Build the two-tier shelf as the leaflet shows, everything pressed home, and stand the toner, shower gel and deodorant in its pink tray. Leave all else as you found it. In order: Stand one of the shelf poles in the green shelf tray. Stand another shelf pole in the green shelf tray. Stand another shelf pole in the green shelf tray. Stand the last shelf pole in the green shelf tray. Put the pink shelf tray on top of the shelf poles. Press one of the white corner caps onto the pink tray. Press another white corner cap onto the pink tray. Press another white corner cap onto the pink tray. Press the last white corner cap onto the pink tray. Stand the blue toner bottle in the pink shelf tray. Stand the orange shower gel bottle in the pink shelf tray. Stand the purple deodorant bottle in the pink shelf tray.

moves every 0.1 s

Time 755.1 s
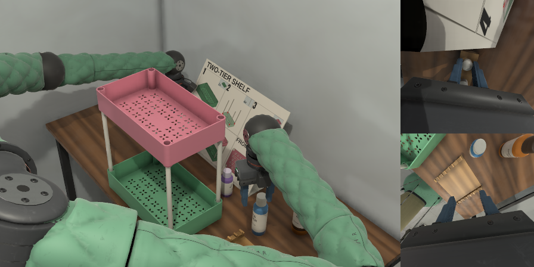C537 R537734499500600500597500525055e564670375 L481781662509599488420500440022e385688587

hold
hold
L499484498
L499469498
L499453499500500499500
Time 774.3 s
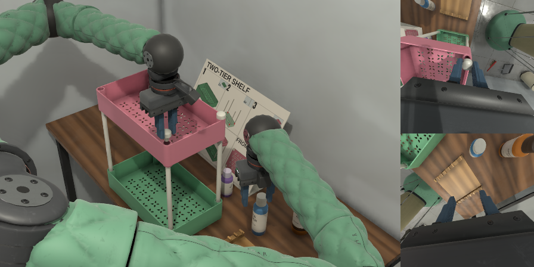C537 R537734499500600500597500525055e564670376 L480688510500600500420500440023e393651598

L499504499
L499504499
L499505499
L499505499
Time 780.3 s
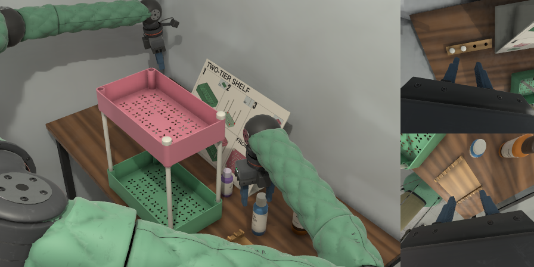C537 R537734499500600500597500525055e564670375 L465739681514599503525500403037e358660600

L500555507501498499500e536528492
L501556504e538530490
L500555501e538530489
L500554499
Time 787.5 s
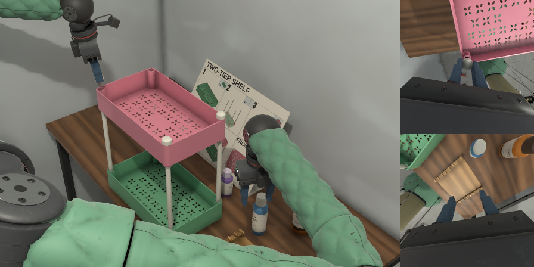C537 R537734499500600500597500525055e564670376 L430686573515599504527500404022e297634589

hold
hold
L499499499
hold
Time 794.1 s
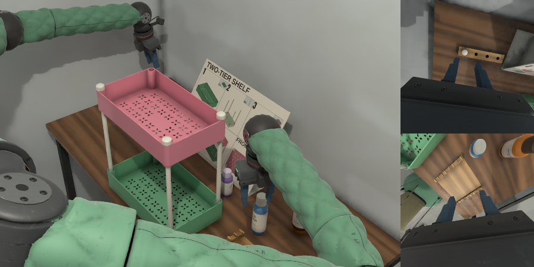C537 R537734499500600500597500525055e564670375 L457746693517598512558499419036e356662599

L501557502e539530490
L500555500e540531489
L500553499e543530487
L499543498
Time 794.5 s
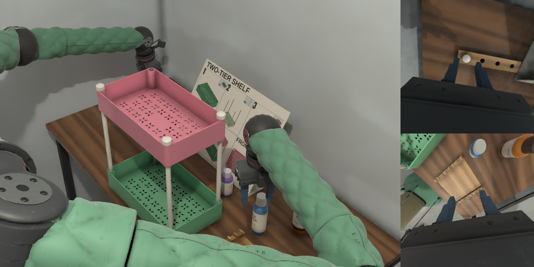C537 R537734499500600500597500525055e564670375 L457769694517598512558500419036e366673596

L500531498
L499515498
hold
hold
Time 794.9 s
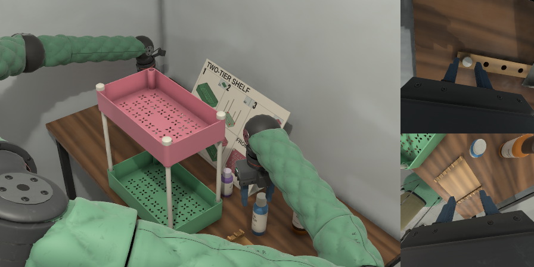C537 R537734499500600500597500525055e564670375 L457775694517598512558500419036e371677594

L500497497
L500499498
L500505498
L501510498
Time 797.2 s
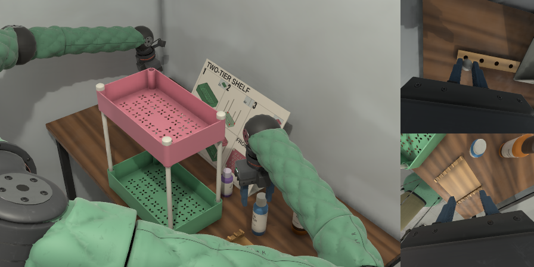C537 R537734499500600500597500525055e564670375 L457762693517598513559500419023e365672596

L500438499
L500441499
L500440498e500478506
L500439498e502478506
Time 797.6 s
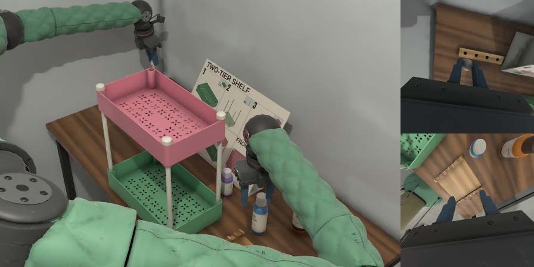C537 R537734499500600500597500525055e564670375 L457738693517598513559500419023e357662599

L500440498e504479505
L500441496e504481504
L499439494e502481504
L500441488e502483504
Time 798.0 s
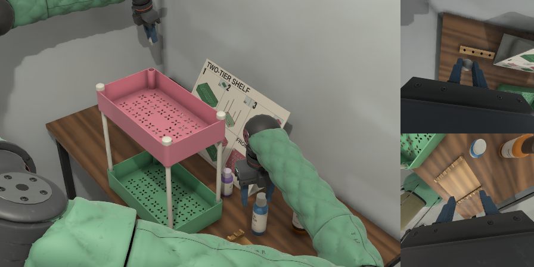C537 R537734499500600500597500525055e564670375 L457714692517598513559500419023e351652601

L501444483e500483503
L502445476
L502450470
L502456462
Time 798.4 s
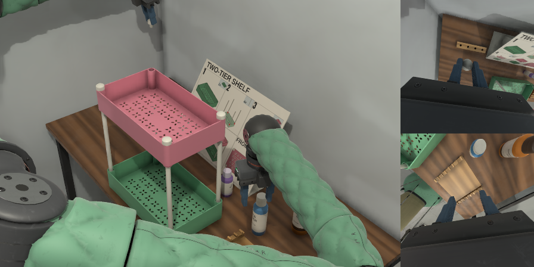C537 R537734499500600500597500525055e564670375 L458692682517598513559501419023e344644602

L503463455
L504470449
L504476445
L504485443e492497499
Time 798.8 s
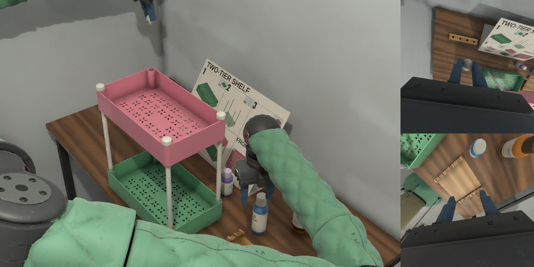C537 R537734499500600500597500525055e564670375 L460681661517598513559501419023e336641601

L504490442
L504494440
L504497440
L504499441
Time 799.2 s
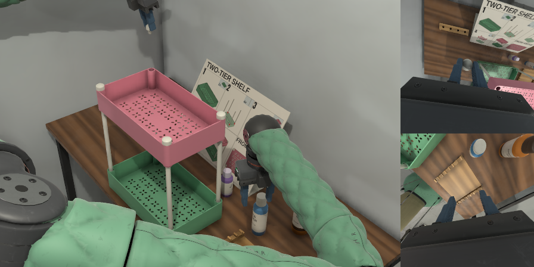C537 R537734499500600500597500525055e564670375 L461680638517598513559501419023e329640600

L505500440
L504500439e502503500
L504500441e505502501
L504501442e509502502
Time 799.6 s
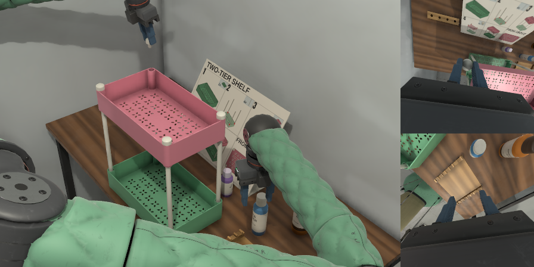C537 R537734499500600500597500525055e564669375 L463680614517598513559501419023e327640599

L504505445
L503512462
L501519479
L500515491
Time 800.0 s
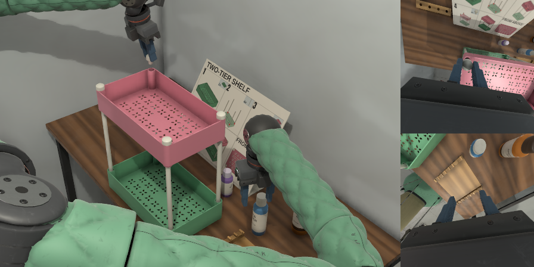C537 R537734499500600500597500525055e564670376 L464686600517598513559500419023e328642600

L500504496500500499500
hold
hold
L500499498
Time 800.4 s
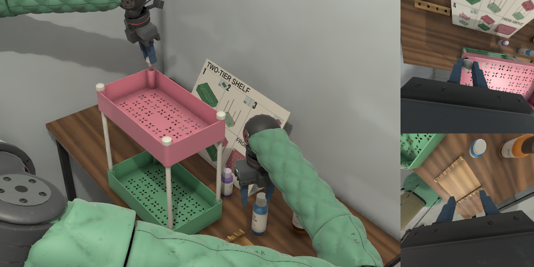C537 R537734499500600500597500525055e564670375 L464686600518598513559500419023e328643599

L500501499
L501503499
L501504499
L501504498
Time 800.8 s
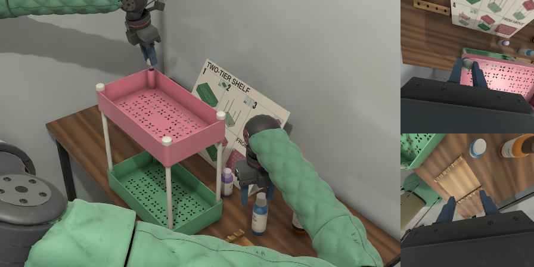C537 R537734499500600500597500525055e564670375 L465688600518598513559500419023e328643599

L500504498
L500503498
L500503498
L500504498
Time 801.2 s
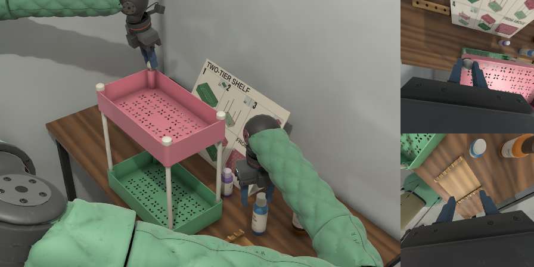C537 R537734499500600500597500525055e564670375 L465690600518598513559500419023e328644599

L500504499
L500504499
L500504499
L500505498
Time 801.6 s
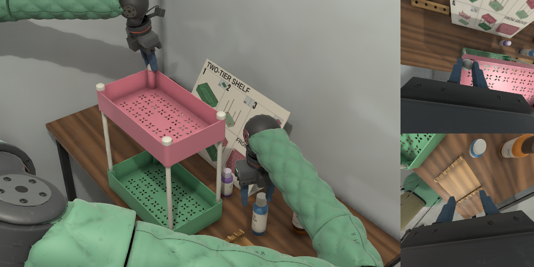C537 R537734499500600500597500525055e564670375 L465693600518598513559500419023e328645599

L500504498
L499505498
L499507498
L499509499
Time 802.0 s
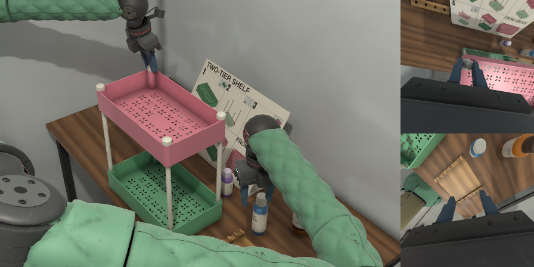C537 R537734499500600500597500525055e564670376 L465694600518597513559500419023e328645599

L500499499
hold
hold
hold
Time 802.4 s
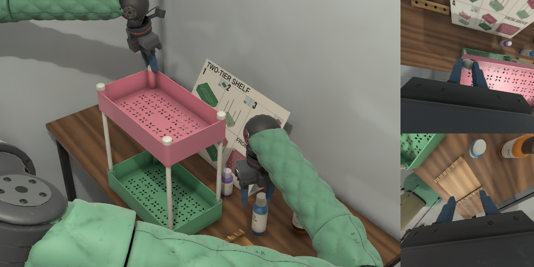C537 R537734499500600500597500525055e564670376 L465694601518598513559500419023e328645599

hold
hold
hold
hold
L500499499500500500518
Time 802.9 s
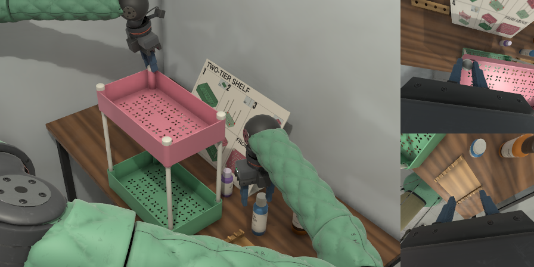C537 R537734499500600500597500525055e564670376 L465694600518598513559500419023e328645599

L500499498
hold
hold
hold
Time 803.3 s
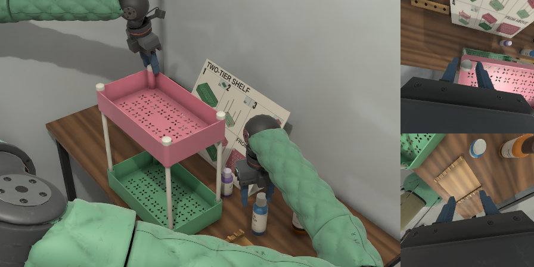C537 R537734499500600500597500525055e564670376 L465694600518598513559500419041e328645599

R503499506500503500500 L499487498
R508501517500508500500 L499475499
R514504530500512500500 L494466507
R517507539500515500500 L486464517
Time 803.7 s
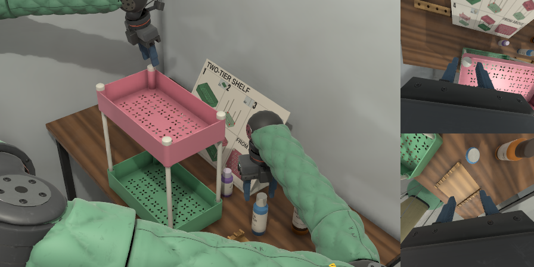C537 R540735506500600500599500515055e564671382 L464686601518598513559500419041e328643599

R515515543501516500500 L477471529
R511523540501514500500 L470483538
R505526527501509499500e490514532 L467492541e478492494
R500523515501505499500e492511522 L468493540e480492494
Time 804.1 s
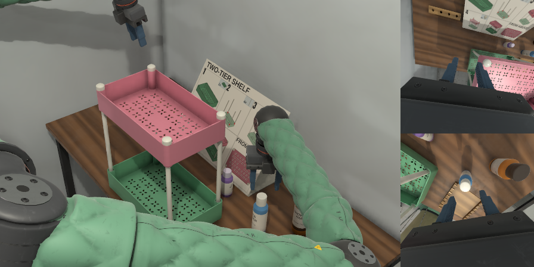C537 R545743522500600500600500496055e560677396 L453679616518598513559500419041e317639597

R499515505 L473493533
L479494525
L489496513
R500499498 L495498505
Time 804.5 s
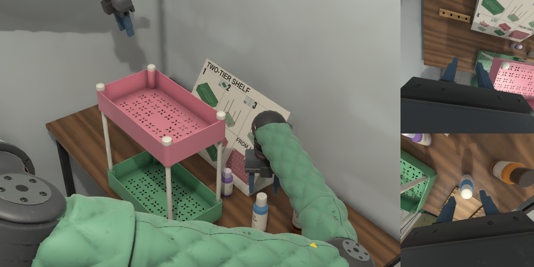C537 R545747523500600500600500494055e559678397 L444677627518598513559500419041e311636595

hold
hold
hold
R500500499
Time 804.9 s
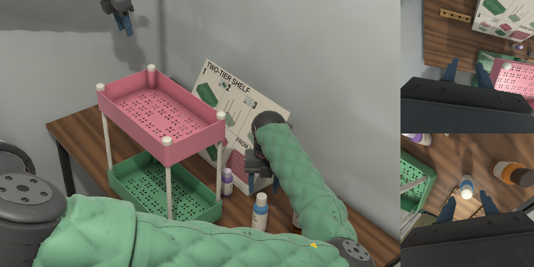C537 R544748524500600501600500495055e559678398 L444677628518598513559500419041e310636594

R500502499
R499503499
R499504499
R499504499
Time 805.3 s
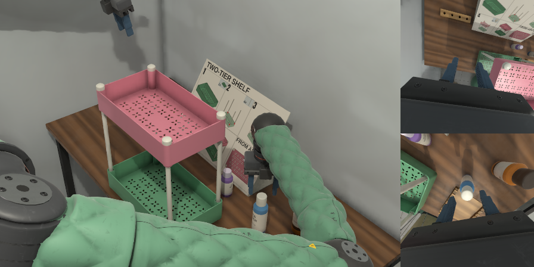C537 R544750524500600500600500495055e559679398 L444677628518598513559500419041e310636594

R499503499
R500503499
R500504499
R500505499
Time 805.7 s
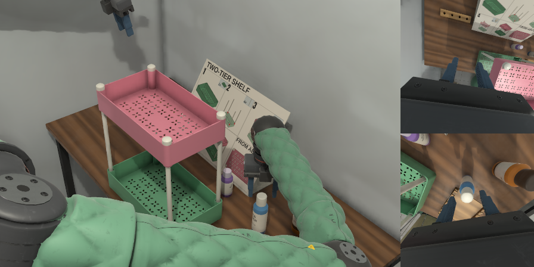C537 R544752524500600501600500495055e558680398 L444677628518598513559500419041e310636594

R499504499
R499505498
R500505498
R500505499
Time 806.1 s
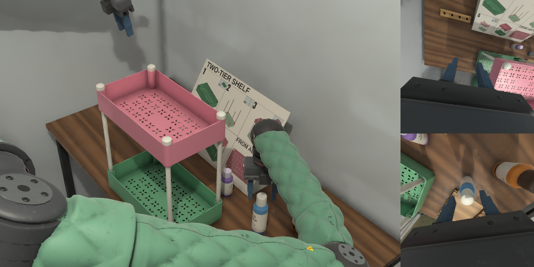C537 R544754524500600501600500495055e558681398 L444677628518598513559500419041e310636594

R500504499
R499505499
R500505498
R500505498
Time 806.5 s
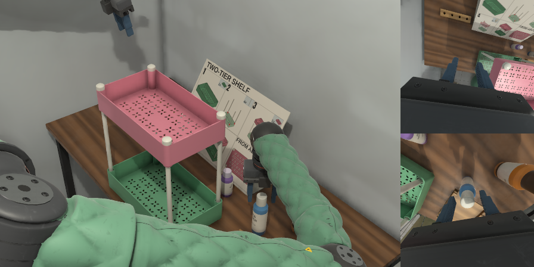C537 R544757524500600500600500495055e557683398 L444677628518598513559500419041e310636594

R500504499
R500502499
hold
R500499499500500500460
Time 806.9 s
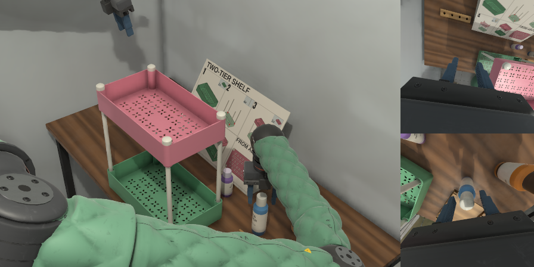C537 R544758524500600500600500495055e557683398 L444677628518598513559500419041e310636594

R499498499500500500460
R499498499500500500460
R500498499500500500460
R500499499500500500471
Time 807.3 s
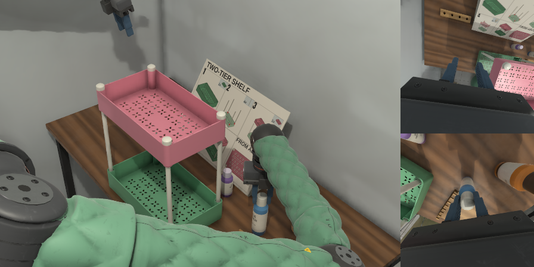C537 R544758524500600500600500495028e557683399 L444677628518598513559500419041e310636594

hold
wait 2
R500485499
R500470499
R500452499e507480505
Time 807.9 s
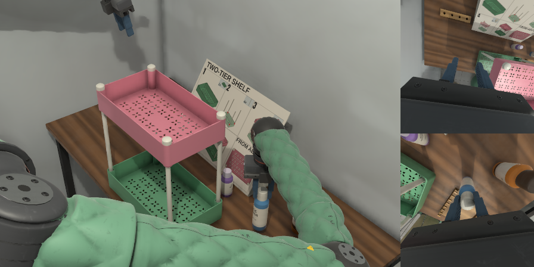C537 R544751524500600500600500495028e558681398 L444677628518598513559500419041e310636594

R499444498e509475505
R500440498
R499441498
R500440499
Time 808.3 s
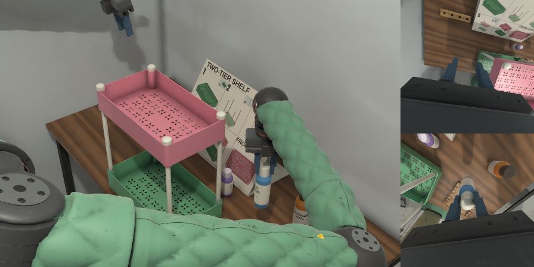C537 R544730524500600500600500495028e562671397 L444677628518598513559500419041e310636594

R500440499
R500441499e506474509
R500441499e506472509
R500440499
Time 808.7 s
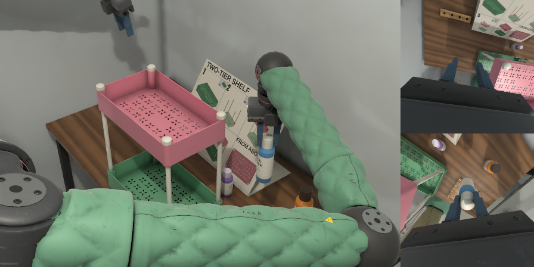C537 R544703524500600500600500495028e565660399 L444677628518598513559500419041e310636594

R498440498
R496442500
R494442502
R489444506e501464521 L500498499
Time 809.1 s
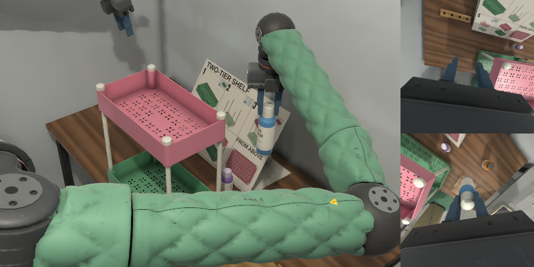C537 R542680525500600500600500495028e566650402 L444677628518598513559500419041e310636594

R482446509e501455521
R474449514e498449527
R467456517e494456532
R461464521e491468538
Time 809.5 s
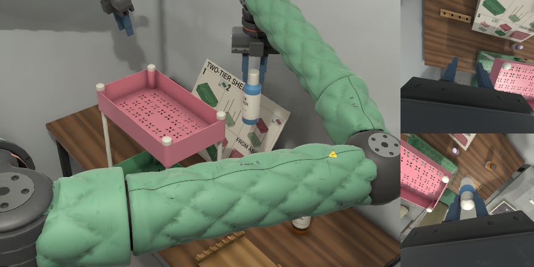C537 R531660532501600500600499495028e566630410 L444677628518598513559500419041e310636594

R457474523e487482541
R453482526
R452487527e482485546
R451493527e481478543
